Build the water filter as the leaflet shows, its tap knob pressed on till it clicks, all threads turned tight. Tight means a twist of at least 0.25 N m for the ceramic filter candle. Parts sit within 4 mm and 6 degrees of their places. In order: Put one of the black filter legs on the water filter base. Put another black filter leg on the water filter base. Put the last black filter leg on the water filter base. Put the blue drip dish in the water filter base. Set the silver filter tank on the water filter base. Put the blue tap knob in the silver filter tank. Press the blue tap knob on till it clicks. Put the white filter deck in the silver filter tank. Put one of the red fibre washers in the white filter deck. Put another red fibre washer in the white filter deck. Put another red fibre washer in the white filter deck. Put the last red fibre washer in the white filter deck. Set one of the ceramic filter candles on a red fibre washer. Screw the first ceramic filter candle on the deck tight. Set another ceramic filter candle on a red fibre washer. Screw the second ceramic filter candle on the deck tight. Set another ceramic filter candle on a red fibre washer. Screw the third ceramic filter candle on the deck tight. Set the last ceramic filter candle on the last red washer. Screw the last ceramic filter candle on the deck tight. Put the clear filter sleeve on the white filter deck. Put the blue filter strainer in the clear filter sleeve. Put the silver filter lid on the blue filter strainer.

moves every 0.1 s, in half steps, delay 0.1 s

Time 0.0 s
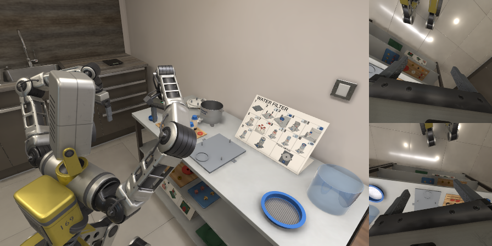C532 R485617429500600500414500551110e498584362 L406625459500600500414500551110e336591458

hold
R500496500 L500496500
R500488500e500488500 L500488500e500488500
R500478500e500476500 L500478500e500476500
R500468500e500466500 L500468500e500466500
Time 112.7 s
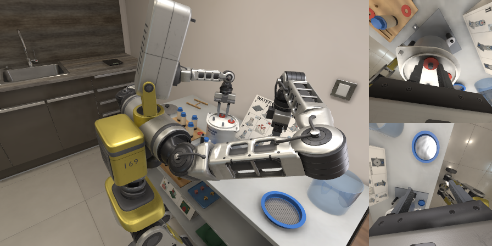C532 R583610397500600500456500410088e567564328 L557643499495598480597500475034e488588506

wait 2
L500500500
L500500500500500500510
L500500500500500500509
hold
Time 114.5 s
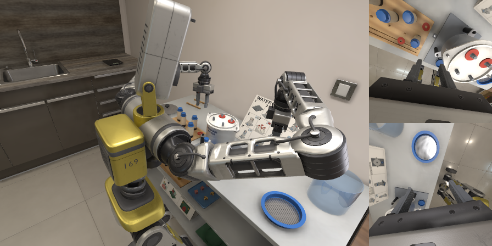C532 R583610397500600500456500410088e567564328 L529635511497599485580494440043e458585519

L403548540500554488500
L409560536500554488500
L418572532497552489500
L430586527496548491500
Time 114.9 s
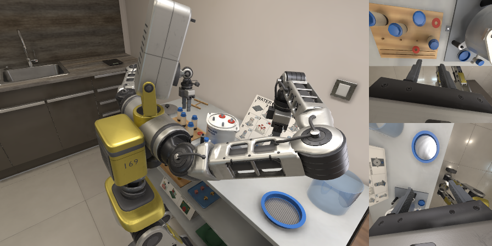C532 R583610397500600500456500410088e567564328 L505648521501599485543486411043e435593521

L444598522496544491500e456522489
L462602515498534492500e475518495
L476602510498520495500e494516499
L485588506498510499500e506516501
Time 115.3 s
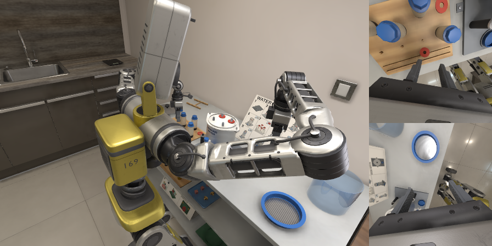C532 R583610397500600500456500410088e567564328 L494669525502598482515482403043e424598519

L495564502500504500500
L500538500
L500514500
hold
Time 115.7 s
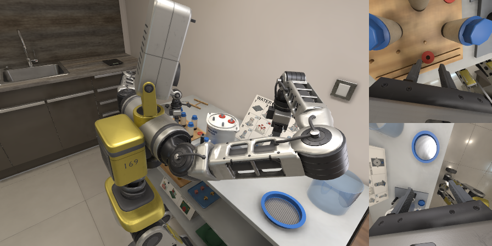C532 R583610397500600500456500410088e567564328 L493682525502598482512482402043e426601519

hold
hold
L503506502
L506510501
L504512500
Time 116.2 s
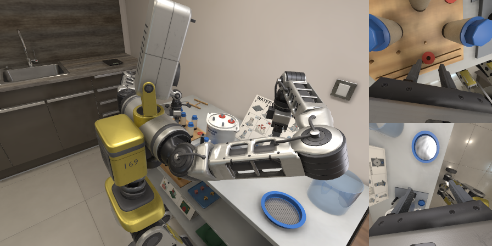C532 R583610397500600500456500410088e567564328 L493682526502598482512482402043e427601519

L503514502
L502524501
L500532500
L500532500
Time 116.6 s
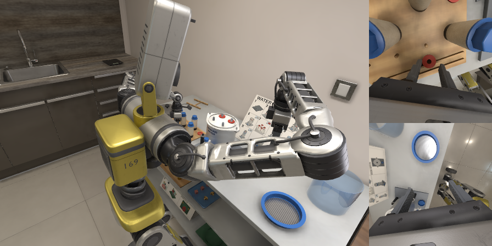C532 R583610397500600500456500410088e567564328 L494687526502598482512482402043e429602520

L500526500
L500514500
hold
hold
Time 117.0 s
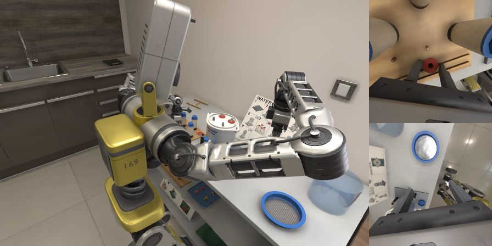C532 R583610397500600500456500410088e567564328 L494691526502598482512482402043e430604520

L500500500500500500460
L500500500500500500460
L500500500500500500465
hold
L500488500
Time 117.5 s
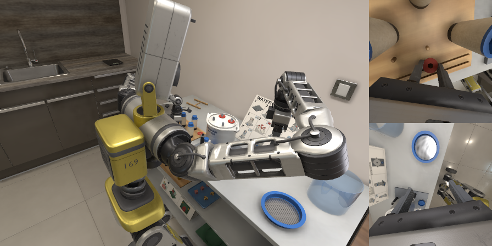C532 R583610397500600500456500410088e567564328 L494691526502598482512482402035e430604520

L500464500
L504434497500502500500
L508408493501506498500
L515394485502518497500
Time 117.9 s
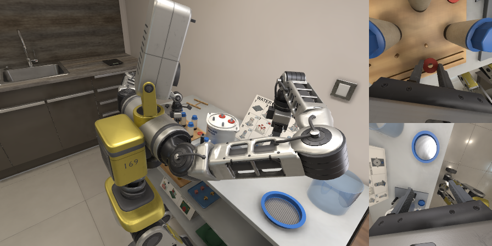C532 R583610397500600500456500410088e567564328 L494683526502598482512482402034e428602520

L526390478503536495500
L541394468504552493500
L554404457503562490500e537470507
L567420446502568488500
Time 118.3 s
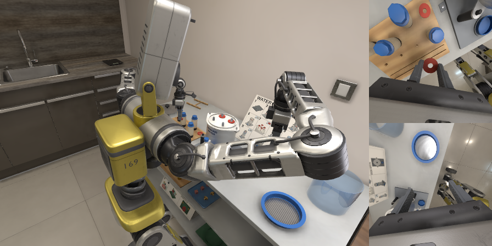C532 R583610397500600500456500410088e567564328 L500659521503599484486485402034e427597520

L576434437502572488500
L583446432501576487500
L586452431497578485500
L587454429494576485500
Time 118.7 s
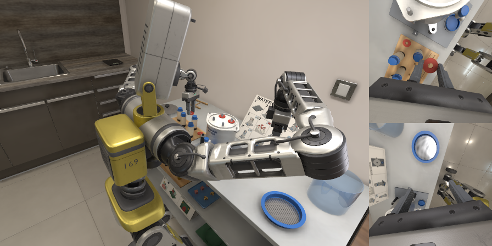C532 R583610397500600500456500410088e567564328 L516644507503599484435490425034e442591521

L587454429493574487500e595482486
L587454429492572489500e598476476
L587454429491568488500
L584460430491560491500
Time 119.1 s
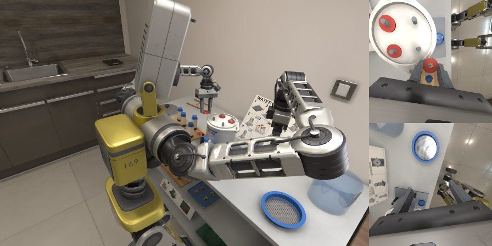C532 R583610397500600500456500410088e567564328 L535633492502597478404496473034e464587518

L581472433492550493500
L564498446493534496500
L538532468497518498500
L517546489
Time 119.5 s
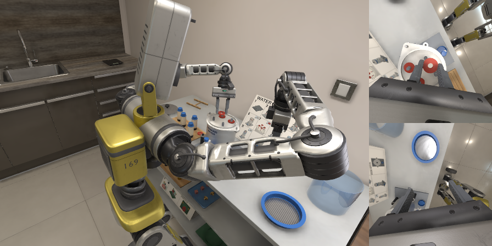C532 R583610397500600500456500410088e567564328 L553628477497596472401500511034e485586508

L505540498
L500524500500500500500
L500510500
hold
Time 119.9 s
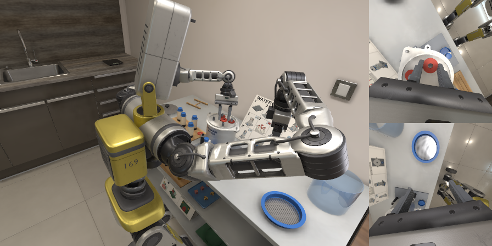C532 R583610397500600500456500410088e567564328 L555636476496596472401500514034e487590507

hold
L499504502
L499506502503502499500
L499508502
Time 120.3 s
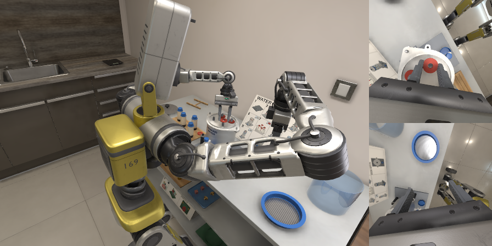C532 R583610397500600500456500410088e567564328 L555637476496596472401500514034e487590507

L499508502500500500500
L500514500
L500522500
L500526500
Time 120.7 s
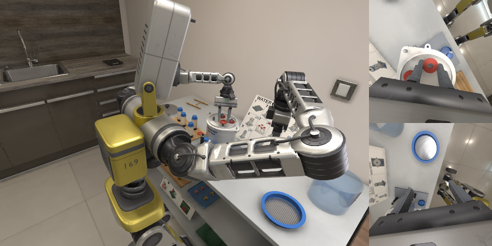C532 R583610397500600500456500410088e567564328 L555639476496596472401500515034e487591508

L500524500
L500514500
hold
hold
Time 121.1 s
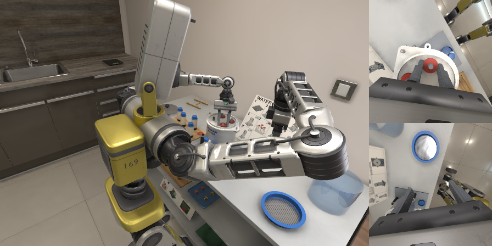C532 R583610397500600500456500410088e567564328 L555643476496596472401500515034e487594508

L500500500500500500511
hold
hold
hold
L500496500
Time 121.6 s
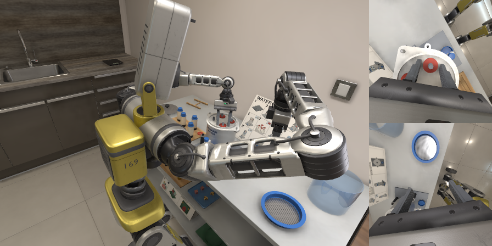C532 R583610397500600500456500410088e567564328 L555644476496596472401500515045e487594508

L500476500
L498452503500498500500
L490434522503488499500
L480428548504476500500
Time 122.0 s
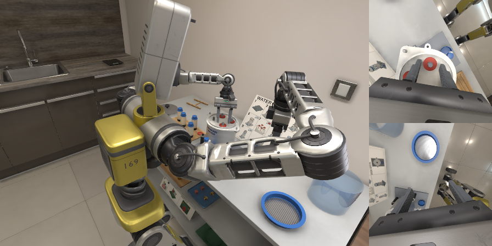C532 R583610397500600500456500410088e567564328 L555638476496596472401500514045e486591508

L465444579509458500500e443464528
L454468605513442501500e426472534
L450498614516430504500e425488532
L450526614515424506500e430504527
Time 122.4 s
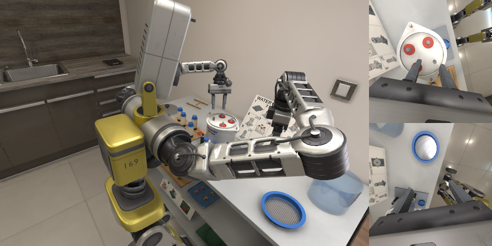C532 R583610397500600500456500410088e567564328 L548626493504598479401501483045e475584514

L454554605514422508500e440510522
L457576595515422510500e457518515
L464594578512426511500
L470606563509434512500
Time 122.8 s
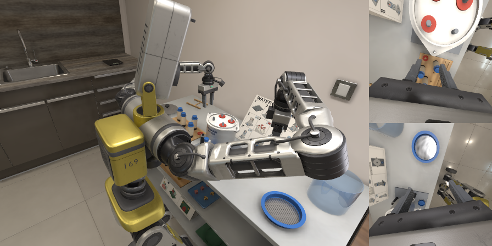C532 R583610397500600500456500410088e567564328 L537637516506600494428500431045e462586518

L478616545506452510500
L485622526504468505500
L494620510503484502500
L498612503
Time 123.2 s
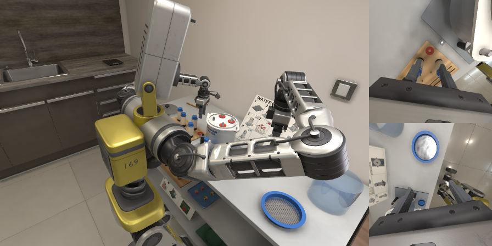C532 R583610397500600500456500410088e567564328 L532662527500600500460500408045e461596520

L500588500
L501558498
L500528500
L500508500
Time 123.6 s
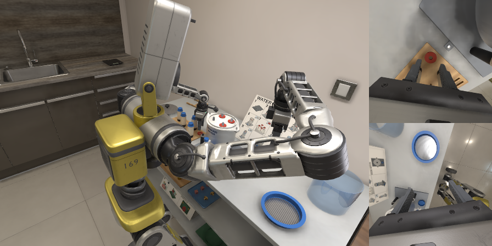C532 R583610397500600500456500410088e567564328 L532682527500600500461500408045e464604519

hold
hold
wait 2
L502498501
hold
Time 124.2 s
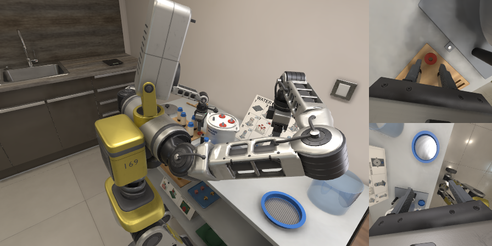C532 R583610397500600500456500410088e567564328 L532683527500600501461501408045e464605519

hold
hold
L500510500
L499524497
L499532497
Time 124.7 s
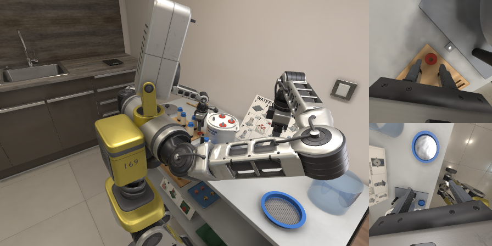C532 R583610397500600500456500410088e567564328 L532684527500600501461501408045e464605518

L500534500
L500532500498500499500
L500526500
L500514500
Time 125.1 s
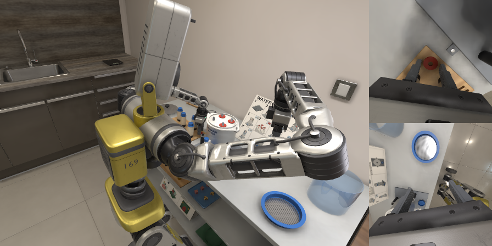C532 R583610397500600500456500410088e567564328 L532690527500600500461500408045e465609518

L500504500
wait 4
L498502499
hold
hold
L500502500500500500460
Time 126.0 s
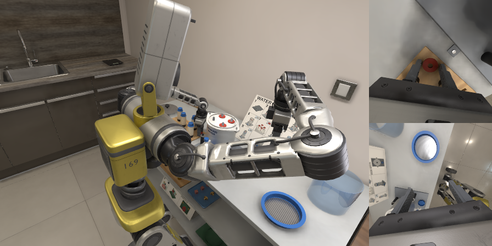C532 R583610397500600500456500410088e567564328 L532693527501600500461500408045e466610517

L500502500500500500460
L499502502500500500465
hold
L500498500
L500474500e498480503
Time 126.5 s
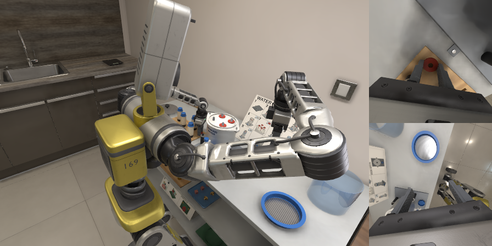C532 R583610397500600500456500410088e567564328 L532693527501600500461500408034e466610517

L500444500
L497410494500498500500
L491388484499494502500
L484378471499490502500
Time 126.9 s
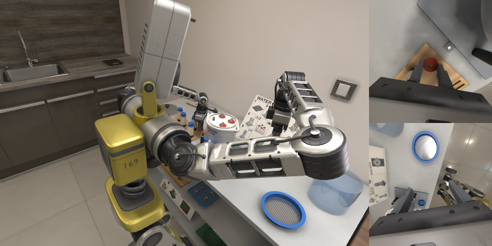C532 R583610397500600500456500410088e567564328 L531681526501600500462500408034e463603519

L477382455500488500500
L466394438500486500500
L461404426499484502500
L478412415499484502500e490460497
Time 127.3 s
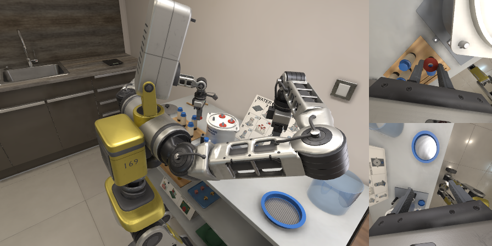C532 R583610397500600500456500410088e567564328 L526656516501600500470501405034e454593521

L508420411499484502500e525458491
L552432419499484502500e567460482
L585444433499486502500e596464471
L593468448500488500500
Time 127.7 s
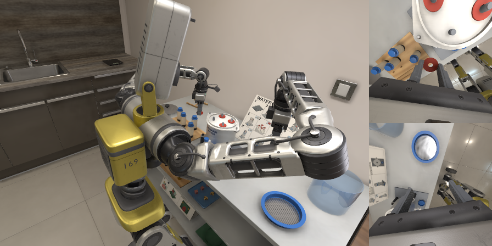C532 R583610397500600500456500410088e567564328 L528638498500600500482500402034e459584519

L582492463499492497500
L547514481498496499500
L517526494
L502520501
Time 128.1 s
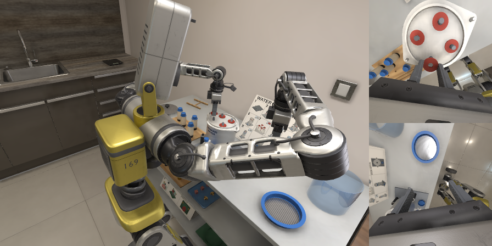C532 R583610397500600500456500410088e567564328 L544635490499600500488500401034e476581512

L499506502501500498500
L500500500
hold
hold
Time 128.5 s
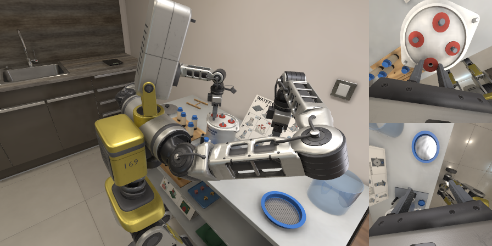C532 R583610397500600500456500410088e567564328 L545637490500600500489500401034e476583513

L498502499499502502500
L497504501
L497506501
L498508499
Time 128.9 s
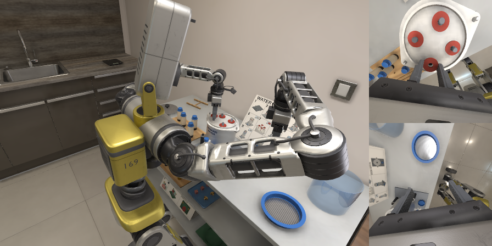C532 R583610397500600500456500410088e567564328 L544638490500600500488500401034e476583513

L500514500
L500522500
L500526500
L500524500
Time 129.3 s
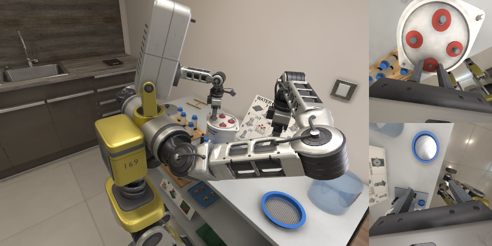C532 R583610397500600500456500410088e567564328 L544642489500600500488500401034e476584513

L500514500
hold
hold
L500500500500500500518
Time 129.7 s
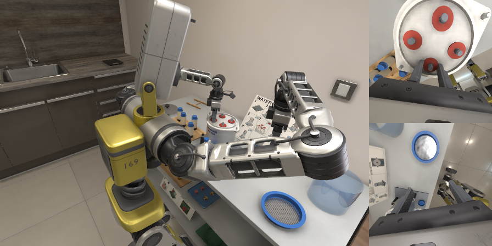C532 R583610397500600500456500410088e567564328 L544644489500600500488500401034e476586513

hold
hold
hold
L500496500
L500476500
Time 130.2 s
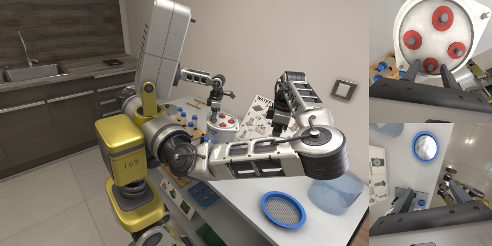C532 R583610397500600500456500410088e567564328 L544644489500600500488500401052e476586513

L499454502
L493442508500498500500
L480446519500490500500
L458476543500472500500
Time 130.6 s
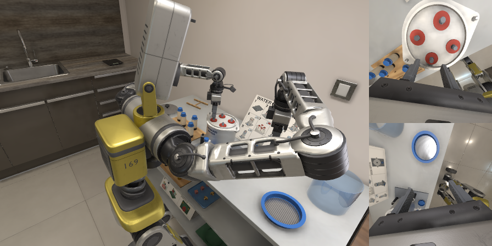C532 R583610397500600500456500410088e567564328 L544636490500600500488500401052e475582513

L434512566500454500500
L421534580500438500500e411510529
L420544582502430501500e410516523
L426558576502428501500e420526517
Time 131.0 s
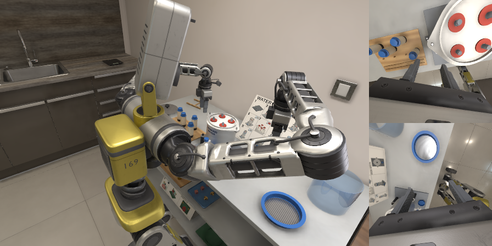C532 R583610398500600500456500410088e567564328 L528637506500600500528500404052e460583518

L434574566500432500500
L453590547500446500500
L474598527500464500500
L489582512502482501500
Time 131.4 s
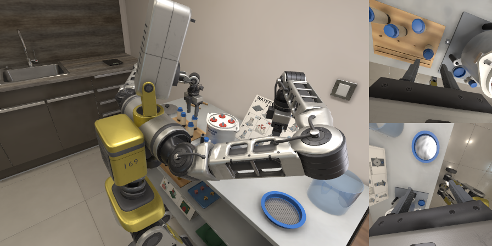C532 R583610397500600500456500410088e567564328 L516655518500600500568500427052e445590521

L497556505
L500528500
hold
hold
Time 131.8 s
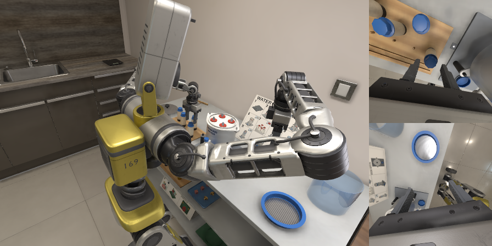C532 R583610397500600500456500410088e567564328 L515665519500600501572501430052e445594521

hold
hold
hold
L502498501
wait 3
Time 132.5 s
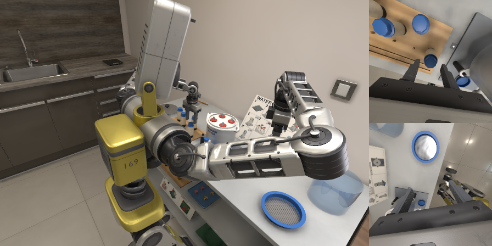C532 R583610397500600500456500410088e567564328 L515665519500600501572501430052e445594521

L498512499498500499500
L498526499
L500538500
L501546498
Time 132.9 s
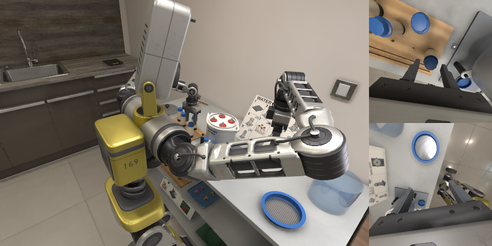C532 R583610397500600500456500410088e567564328 L515669519500600500572500430052e445595522

L500542500
L500532500
L500518500
hold
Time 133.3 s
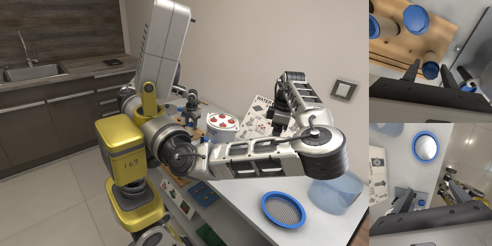C532 R583610397500600500456500410088e567564328 L515677519500600500572500430052e447599522

hold
hold
L500500500500498500460
L500500500500498500460
L500500500500500500461
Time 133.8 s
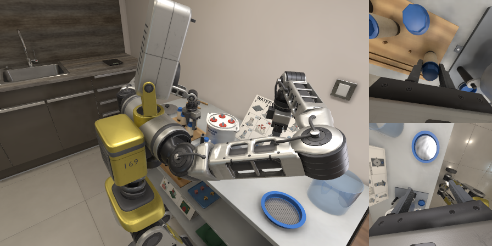C532 R583610397500600500456500410088e567564328 L515677519500600500572500431039e447599522

hold
L500486500
L500462500
L504430497500498500500e491472500
L507402495500494500500e494462499
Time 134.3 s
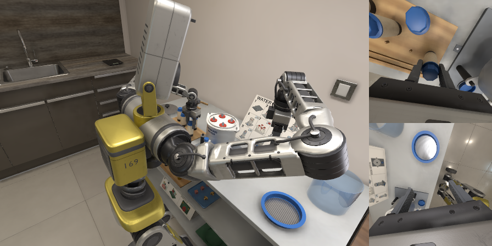C532 R583610398500600500456500410088e567564328 L515675519500600500572500431039e446598522

L514388492500482500500e499458497
L521382487499468502500e516458495
L530382482499456502500e529456493
L539386478500448500500e540452490
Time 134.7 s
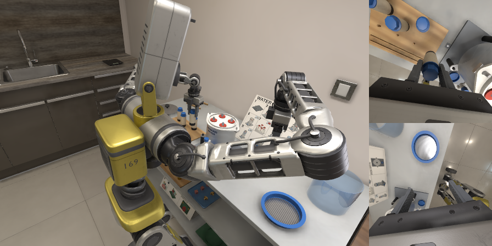C532 R583610397500600500456500410088e567564328 L518650517500600500581500441039e446589521

L548392472500442500500
L555396467500440500500
L565404461500438500500
L573412456500436500500
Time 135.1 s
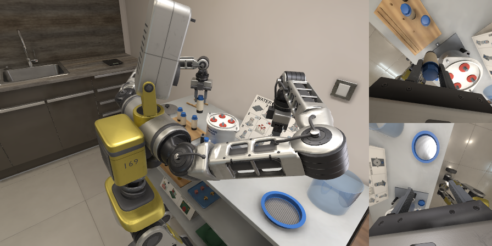C532 R583610397500600500456500410088e567564328 L528625511500600500598500481039e457578518

L583430450500436500500
L594452442500438500500
L600482439500442500500
L602508440502448501500
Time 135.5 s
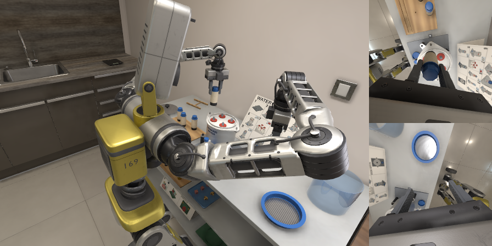C532 R583610397500600500456500410088e567564328 L546610500500600499596501529039e476569508

L591532447501456498500
L572548457501468498500
L544552474500480500500
L519542490
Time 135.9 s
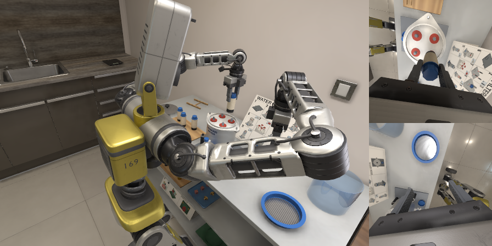C532 R583610397500600500456500410088e567564328 L564614489499600500582501557039e495571494

L504524500
L499510502
hold
hold
